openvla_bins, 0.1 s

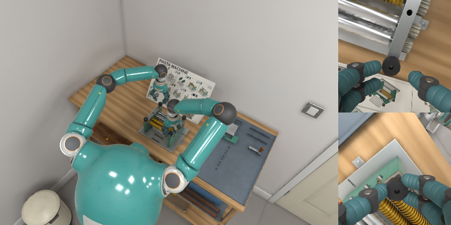R 11 115 1325, -6 62 78, -94 23 -26, 14, tips 0 -15 145, 12 16 146, -12 16 146. L -57 -77 1441, -6 62 78, -95 -26 14, 31, tips 0 25 146, 12 -23 146, -12 -23 147. Base. Camera 1249, 6 -63 -78

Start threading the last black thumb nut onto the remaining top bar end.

128 128 128 126 153 158 0 128 128 128 128 128 128 128 128 128 128 128 128 128 128 128 61 128 128 128 128 128 128 128 128 128 128 128 128
